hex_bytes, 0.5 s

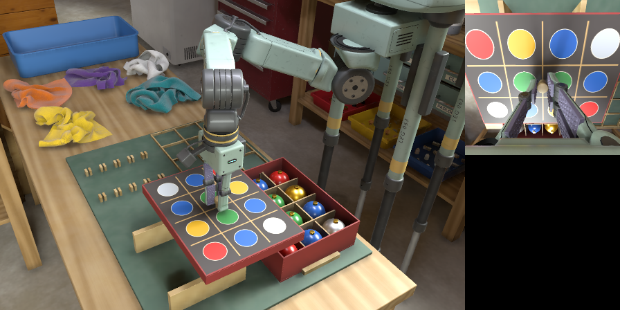R -13 589 681, -1 100 -1, -52 0 86, 17. Base. Camera 751, 1 58 82, 100 -2 0

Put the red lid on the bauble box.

20C80689A800800800FFF800800800
